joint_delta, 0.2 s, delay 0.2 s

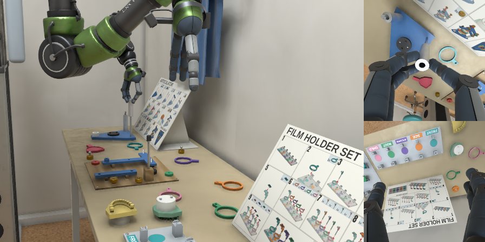R joints 38 -4 135 -35 -105 -138, 301 -470 392, 0 1 -100, 14 99 1, 126, tips 0 -75 146, 12 74 147, -12 74 147. L joints 47 12 80 35 -102 78, 419 506 184, -5 5 -100, 51 -86 -7, 11, tips 0 14 144, 12 -15 146, -12 -13 146. Torso joints 831. Base. Camera 12 -1219 481, 35 91 -22, 94 -35 3

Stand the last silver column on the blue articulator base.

Rt500500500i500500500m500500500 L500501486499511492489t500484493i500515494m500514494 B500500500
